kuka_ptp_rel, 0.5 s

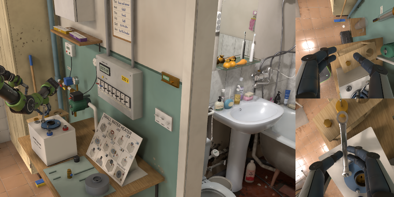R joints -32 38 55 44 -96 64, 564 197 254, 13 24 -96, 83 -56 -3, 8, tips 0 -13 144, 12 13 146, -12 12 146. L joints 33 6 111 37 -75 121, 550 440 321, 31 14 -94, 87 -44 22, 42, tips 0 30 146, 12 -28 146, -12 -29 147. Torso joints 841. Base. Camera -408 -1610 1207, 68 62 -40, 67 -74 1

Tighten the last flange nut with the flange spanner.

R: PTP_REL {A1 0.24, A2 -0.52, A3 0.82, A4 0.07, A5 0.97, A6 1.51}
R: GRIP(0.0)
L: GRIP(42.0)
